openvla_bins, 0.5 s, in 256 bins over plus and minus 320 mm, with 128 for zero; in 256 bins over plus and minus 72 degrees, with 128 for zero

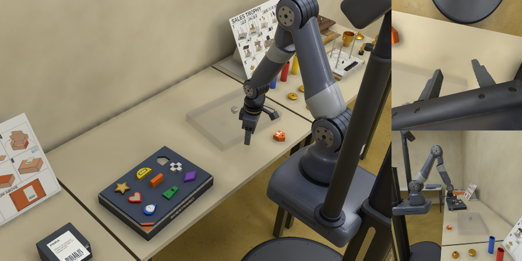R 200 21 1712, -3 76 65, -31 61 -73, 58. Base. Camera 1232, 2 -76 -65

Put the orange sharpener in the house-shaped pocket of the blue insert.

171 112 159 127 153 150 134 128 128 128
